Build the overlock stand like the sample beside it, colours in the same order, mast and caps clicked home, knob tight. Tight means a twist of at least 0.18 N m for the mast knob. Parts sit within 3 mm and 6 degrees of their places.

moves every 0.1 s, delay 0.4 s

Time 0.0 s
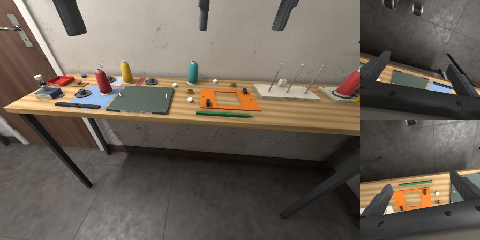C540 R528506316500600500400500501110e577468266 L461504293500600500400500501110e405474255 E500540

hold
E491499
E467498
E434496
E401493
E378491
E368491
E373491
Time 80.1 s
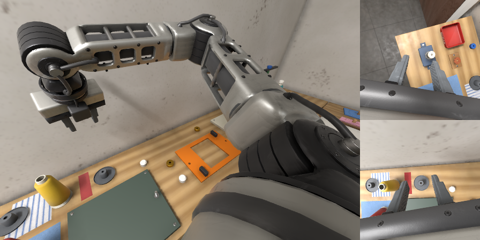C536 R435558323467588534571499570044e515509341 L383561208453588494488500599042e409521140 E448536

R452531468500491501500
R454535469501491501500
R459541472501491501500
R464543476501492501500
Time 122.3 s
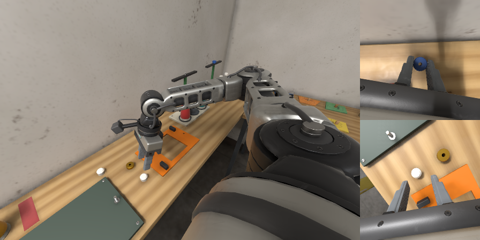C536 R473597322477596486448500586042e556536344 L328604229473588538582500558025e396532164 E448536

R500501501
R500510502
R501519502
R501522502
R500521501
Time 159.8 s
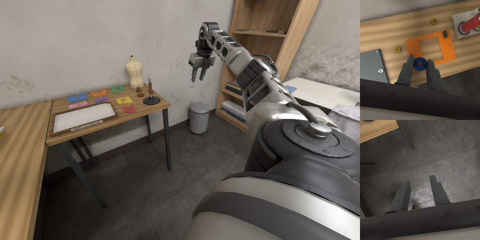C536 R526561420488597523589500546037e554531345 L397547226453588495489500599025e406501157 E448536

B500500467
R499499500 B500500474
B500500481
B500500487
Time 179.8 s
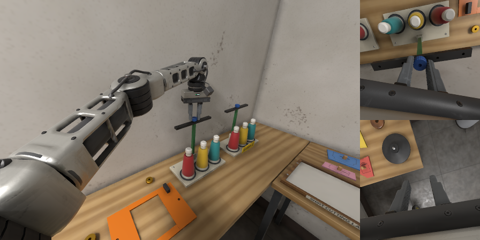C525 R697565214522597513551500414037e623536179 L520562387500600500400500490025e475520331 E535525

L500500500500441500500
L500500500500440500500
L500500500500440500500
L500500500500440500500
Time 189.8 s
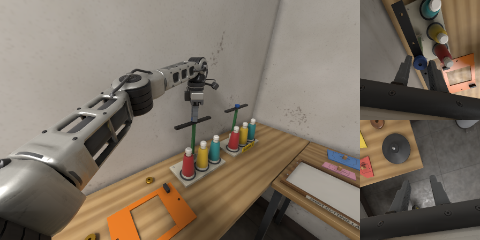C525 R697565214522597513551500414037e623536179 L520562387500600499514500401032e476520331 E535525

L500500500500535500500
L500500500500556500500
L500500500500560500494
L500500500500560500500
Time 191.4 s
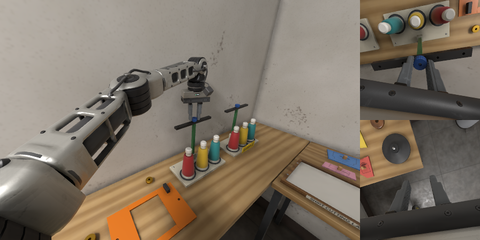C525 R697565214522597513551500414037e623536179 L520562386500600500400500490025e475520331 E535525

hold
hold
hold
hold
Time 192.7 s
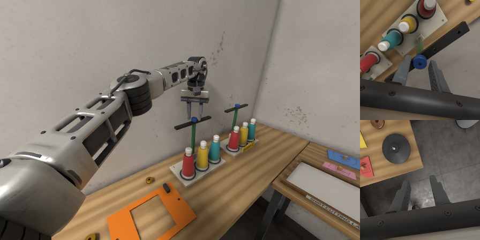C525 R697565214522597513551500414037e623536179 L520561387500600500402500518033e475520331 E535525

L500500500500440500500
L500500500500441500500
L500501500500441500500
L500500500500440500500e500497499
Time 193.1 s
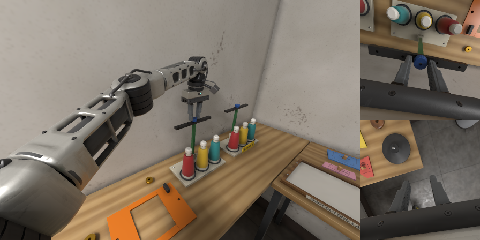C525 R697565214522597513551500414037e623536179 L520561387500600500417500444031e476520331 E535525

L500500500500440500500
L500500500500440500500
L500500500500440500500
L500500500500448500483
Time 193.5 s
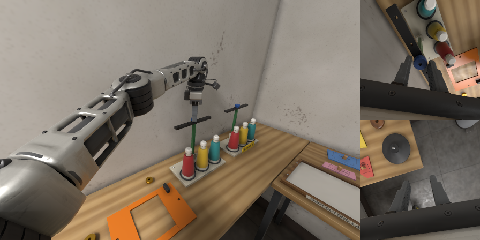C525 R697565214522597513551500414037e623536179 L520562387500600500503500400031e476520331 E535525

L500500500501490500500
L500500500500535500500
L500500500500556500500
L500500500500560500500
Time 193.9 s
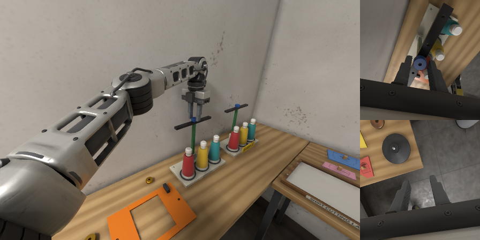C525 R697565214522597513551500414037e623536179 L520562387500600499580500439031e476519331 E535525

L500500500500560500500
L500500500500560500500
L500500500500560500500
L500500500500560500500
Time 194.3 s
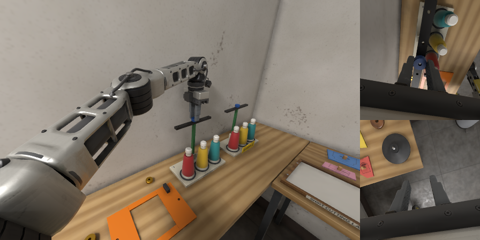C525 R697565214522597513551500414037e623536179 L520562387500600500542500409024e476519331 E535525

L500500500500560500500
L500499500500559500500
L500499501500559500500
L500499500500560500500
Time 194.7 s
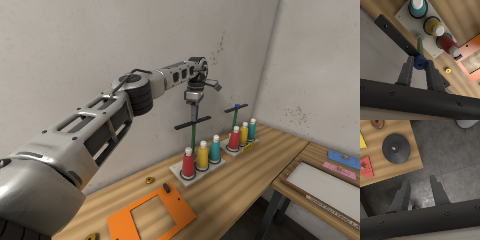C525 R697565214522597513551500414037e623536179 L520562386499600500455500411024e476520331 E535525

L500499500500561500500
L500499500500553499510
L500500500500512500506
L500500500500467500500
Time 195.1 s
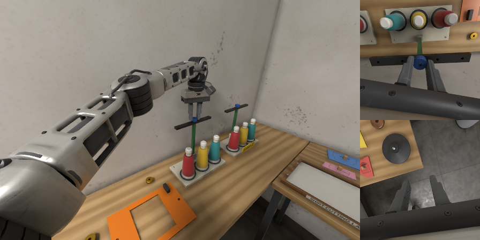C525 R697565214522597513551500414037e623536179 L520562387499600500405500467024e476520331 E535525

L500500500500445500500
L499500500500440500500e501496500
L499500500500440500500
L500500500500441500500
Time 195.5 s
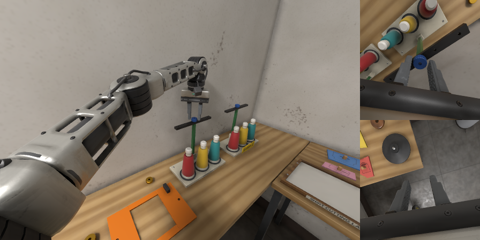C525 R697565214522597513551500414037e623536179 L520562387500600501402500518031e475521331 E535525

L500500500500441500500
L501500500500440500500
L501500500500440500500
L500500500500440500500
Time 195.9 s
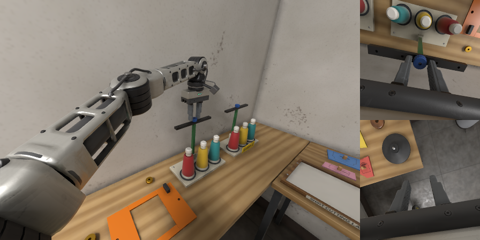C525 R697565214522597513551500414037e623536179 L520561387500600500417500444031e475520331 E535525

L500500500500440500500
L500500500500441500500
L500500500500441500500
L500500500500448500482
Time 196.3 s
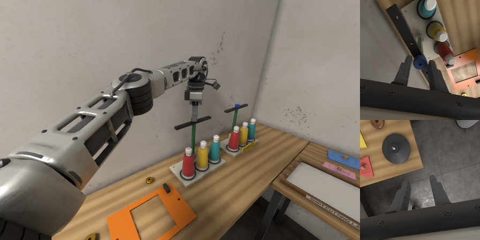C525 R697565214522597513551500414037e623536179 L520561387500600500492500400031e476519331 E535525

L500500500500487500500
L500500500500529500500
L500500500500549500500
L500500500500553500500
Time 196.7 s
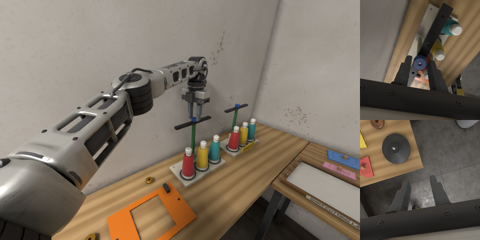C525 R697565214522597513551500414037e623536179 L520561387500600499579500439031e476519331 E535525

L500500500500554500500
L500500500500555500500
L499500500500554500500
L499500500500550500500
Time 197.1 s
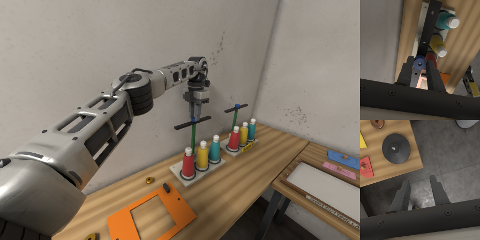C525 R697565214522597513551500414037e623536179 L520561387500600500550500414025e476520331 E535525

L500500500500532500500
L500500500500512500500
hold
hold
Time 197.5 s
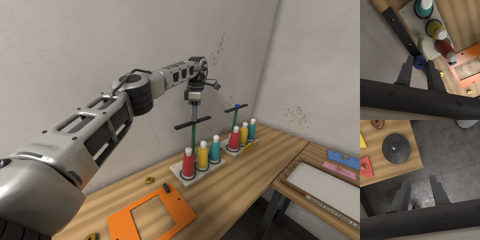C525 R697565214522597513551500414037e623536179 L520561387499600500475500403026e476520331 E535525

hold
hold
L500501500
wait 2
L500501500500508500500
L500501500500515500500
L500501500500512500500
hold
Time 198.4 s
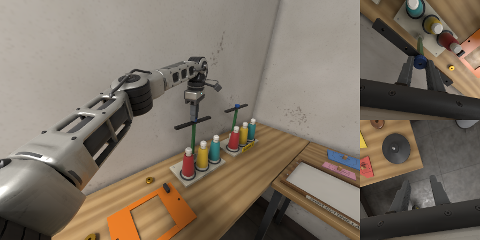C525 R697565214522597513551500414037e623536179 L520561387500600500457500410024e476520331 E535525

hold
L500501500500502500510
L500501500500502500507
hold
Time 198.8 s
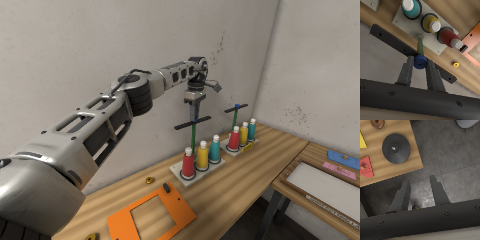C525 R697565214522597513551500414037e623536179 L520561387500600500446500416025e476520331 E535525

hold
hold
hold
L500500500500499500505
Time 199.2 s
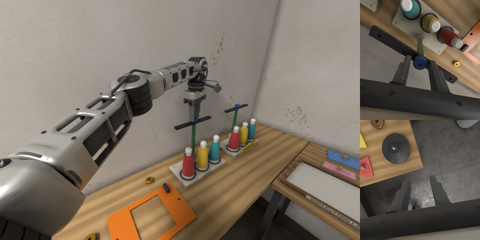C525 R697565214522597513551500414037e623536179 L520562386499600500444500417032e475520331 E535525

hold
hold
hold
L500497500
L500491500
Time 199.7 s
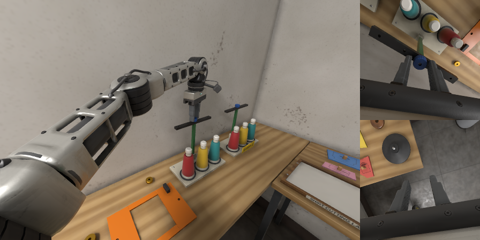C525 R697565214522597513551500414037e623536179 L520562387500600500444500417032e475520331 E535525

L500483500
L500476500
L501478500
hold
L500498500
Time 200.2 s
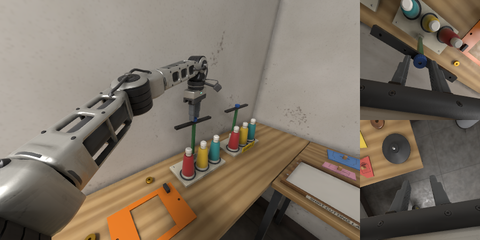C525 R697565214522597513551500414037e623536178 L520560387500600500444500417036e476519331 E535525

hold
hold
L492496492500500500524
L484492485e454491507
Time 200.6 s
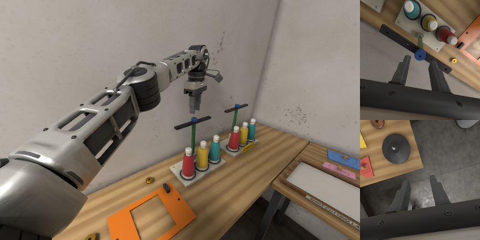C525 R697565214522597513551500414037e622536179 L520552387500600500444500417036e481516329 E535525

L476489479
L471487471
L465484465
L459480461
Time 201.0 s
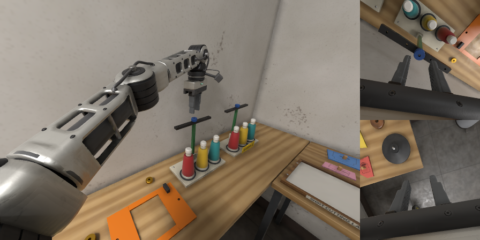C525 R697565214522597513551500414037e622536178 L518552385499600500444500417041e476515330 E535525

L457479459e445491485
L462481462e454488482
L469485469e465493484
L482492483
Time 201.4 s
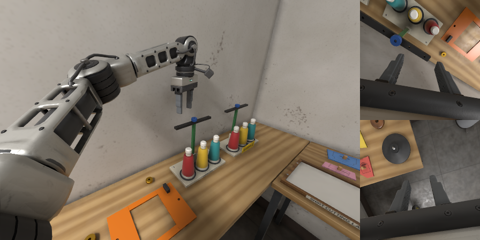C525 R697565214522597513551500414037e622536179 L506546374500600501444500417060e452512330 E535525

L494497494
hold
hold
hold
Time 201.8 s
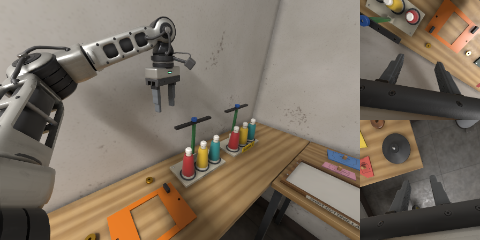C525 R697565214522597513551500414037e623536179 L490538358500600501444501417060e432509324 E535525

hold
hold
hold
hold
